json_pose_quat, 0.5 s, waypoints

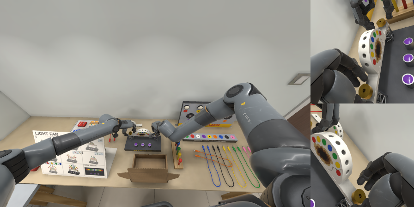R 544 -89 116, -1 1 -100, 98 18 0, 37, tips 17 20 123, 26 73 124, 6 74 124, -13 40 67. L 581 98 114, 0 2 -100, -47 88 1, 37, tips 17 -20 123, 26 -74 125, 6 -73 124, -13 -40 66. Base. Camera 132 -14 782, 73 -13 -67, -17 -99 0
{"right": {"position": [0.544, -0.089, 0.116], "rotation": [0.006, -0.642, -0.767, -0.003], "gripper": 0.037, "thumb": [0.017, 0.020, 0.123], "index": [0.026, 0.073, 0.124], "middle": [0.006, 0.074, 0.124], "ring": [-0.013, 0.040, 0.067]}, "left": {"position": [0.581, 0.098, 0.114], "rotation": [0.002, -0.241, 0.970, 0.008], "gripper": 0.037, "thumb": [0.017, -0.020, 0.123], "index": [0.026, -0.074, 0.125], "middle": [0.006, -0.073, 0.124], "ring": [-0.013, -0.040, 0.066]}, "base": [0.000, 0.000, 0.000]}

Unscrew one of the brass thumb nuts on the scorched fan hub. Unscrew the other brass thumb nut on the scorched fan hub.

{"right": {"position": [0.545, -0.089, 0.112], "rotation": [0.000, -0.896, -0.444, 0.000]}, "left": {"position": [0.581, 0.096, 0.111], "rotation": [-0.004, 0.173, 0.985, 0.001], "gripper": 0.038, "thumb": [0.017, -0.020, 0.124], "middle": [0.006, -0.074, 0.124]}}
